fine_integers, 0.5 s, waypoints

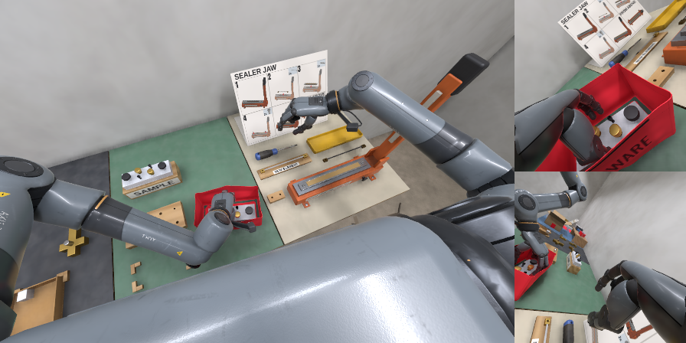R 503 -240 236, 16 37 -91, 36 84 40, 24, tips 16 19 123, 26 73 125, 6 44 75, -13 40 67. L 350 8 54, 1 -3 -100, -99 16 -2, 66, tips 17 -6 124, 27 -88 125, 6 -88 125, -13 -40 67. Base. Camera 114 -19 718, 48 -14 -87, -28 -96 0
50335,-24030,23570,5939,29384,6196,2355,1637,1855,12350,2593,7347,12512,560,4372,7486,-1312,4037,6664,35045,785,5391,20221,-23861,515,6581,1687,-554,12354,2730,-8778,12483,560,-8791,12454,-1307,-3998,6705,0,0,0

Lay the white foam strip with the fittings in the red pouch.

50337,-24031,23557,5941,29384,6192,2328,1647,1851,12351,2599,7352,12510,560,4374,7496,-1314,4037,6674,36002,2390,18313,20231,-23865,485,6581,1694,-562,12356,2768,-8824,12474,560,-8813,12456,-1349,-4054,6631,-2,4,2
